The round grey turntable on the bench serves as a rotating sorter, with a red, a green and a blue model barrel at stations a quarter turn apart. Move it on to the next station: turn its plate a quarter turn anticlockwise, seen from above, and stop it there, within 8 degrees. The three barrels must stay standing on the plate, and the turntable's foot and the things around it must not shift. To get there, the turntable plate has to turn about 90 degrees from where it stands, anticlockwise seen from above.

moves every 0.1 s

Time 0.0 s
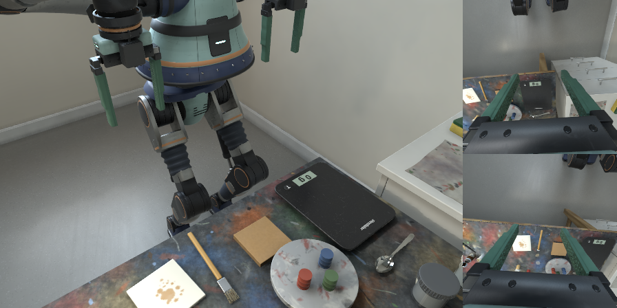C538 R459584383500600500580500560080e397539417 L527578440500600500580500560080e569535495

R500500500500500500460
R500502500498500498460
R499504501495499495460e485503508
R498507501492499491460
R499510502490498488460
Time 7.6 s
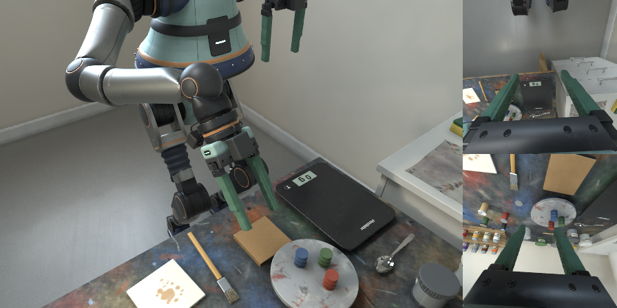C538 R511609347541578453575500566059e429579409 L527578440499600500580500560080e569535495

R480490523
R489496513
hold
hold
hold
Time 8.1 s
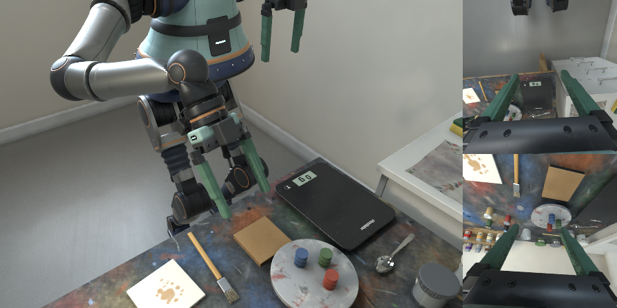C538 R507608351541579454575500566080e421579410 L527578440499600500580500560080e569535495

hold
hold
hold
hold
hold
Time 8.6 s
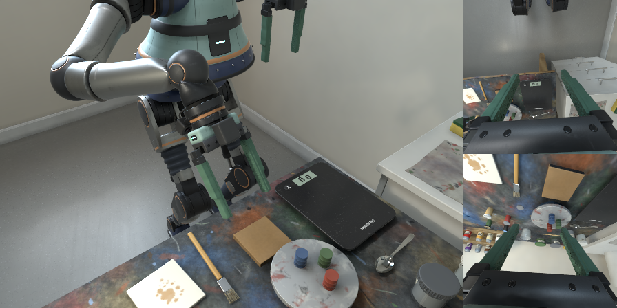C538 R507608351541579454575500566080e421579410 L527578440500600500580500560080e569535495

hold
hold
hold
hold
hold
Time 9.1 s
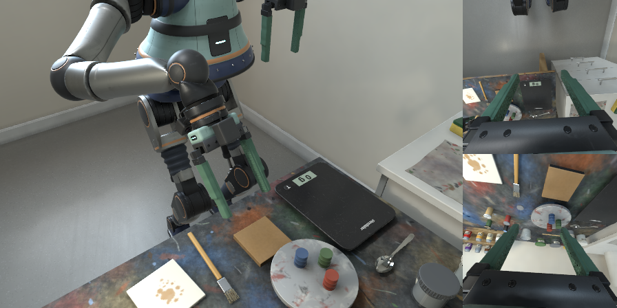C538 R507608351541579454575500566080e421579410 L527578440500600500580500560080e569535495

done
